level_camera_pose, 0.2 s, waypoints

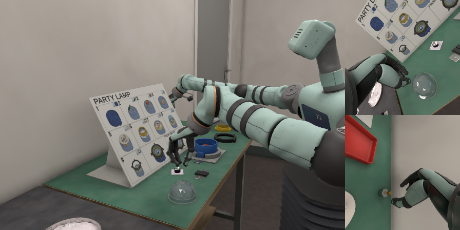R -35 323 1384, -9 93 36, -96 1 -28, 22, tips 13 15 104, 13 63 105, 5 37 63. L 23 296 690, 0 100 -1, 89 0 -46, 7, tips 12 -29 104, 18 -49 105, 4 -49 106. Camera 401, 0 23 97, 100 1 0
R491581596491593536404501472022t500500500i500500500m500500500 L506574422500600499589500454007t500500500i500500500m500500500

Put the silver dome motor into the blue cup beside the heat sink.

R490584598489592537405500470022
